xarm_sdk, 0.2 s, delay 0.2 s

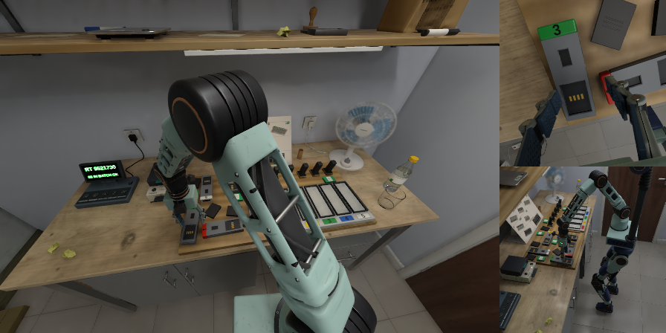R 372 343 91, 0 0 -100, 7 -100 0, 72. Base. Camera 3 130 703, 74 -4 -67, -6 -100 0
arm.set_servo_cartesian([371.8, 343.0, 91.1, 180.0, 0.0, 3.9])
arm.set_gripper_position(446)
base.move(0.0, 0.0, 0.0)

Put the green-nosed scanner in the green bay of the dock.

arm.set_servo_cartesian([371.7, 343.1, 91.0, 179.9, 0.0, 3.9])
base.move(17.4, 26.0, -1.9)
